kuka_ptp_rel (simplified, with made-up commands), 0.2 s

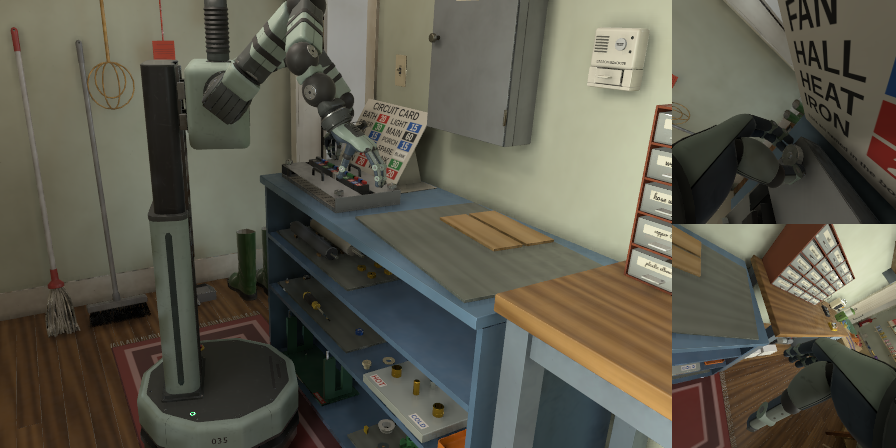R joints 140 5 -78 121 -50 3 -4, 343 -538 247, 0 0 -100, 77 -64 0, 81, tips 13 -10 103, 18 89 104, 3 90 105, -11 90 102. L joints 117 14 0 90 47 -21 74, 465 441 70, 0 0 -100, 29 -96 0, 29, tips 12 -18 105, 20 -60 105, 5 -60 105, -8 -34 55. Torso joints 755. Base. Camera 75 -1700 566, 17 93 -33, 98 -18 1

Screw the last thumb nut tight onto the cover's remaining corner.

R: PTP_REL {A1 0.03, A2 0.06, A3 -0.04, A4 0.00, A5 -0.03, A6 0.00, A7 -0.07}
L: PTP_REL {A1 -0.21, A2 -0.12, A3 0.12, A4 -0.30, A5 0.30, A6 -0.50, A7 0.44}
L: GRIP(28.1)
